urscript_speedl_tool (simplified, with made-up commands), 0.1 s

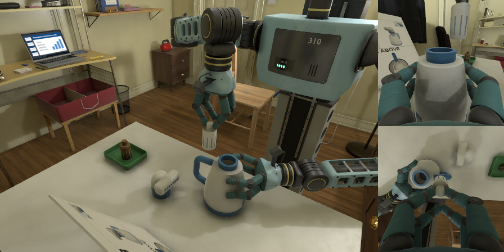R 64 282 496, -1 100 1, -84 -1 55, 13, tips 18 -16 131, 19 13 131, -19 6 129, -19 -7 129. L 108 421 443, -100 0 0, 0 0 100, 69, tips 18 42 131, 19 -43 131, -19 -56 131, -19 56 131. Base. Camera 522, 0 52 85, 100 -1 0

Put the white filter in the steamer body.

right: speedl(in_tool([0.017, -0.133, 0.017, 0.00, 0.00, 0.00]), a=5)
right: rq_move(255)
right: set_thumb([0.000, 0.000, 0.000])
right: set_index([0.000, 0.000, 0.000])
right: set_middle([0.000, 0.000, 0.000])
right: set_ring([0.000, 0.000, 0.000])
left: speedl(in_tool([0.000, 0.000, 0.000, 0.00, 0.00, 0.00]), a=5)
left: rq_move(131)
left: set_thumb([0.000, 0.000, 0.000])
left: set_index([0.000, 0.000, 0.000])
left: set_middle([0.000, 0.000, 0.000])
left: set_ring([0.000, 0.000, 0.000])
set_base([0.000, 0.000, 0.00])
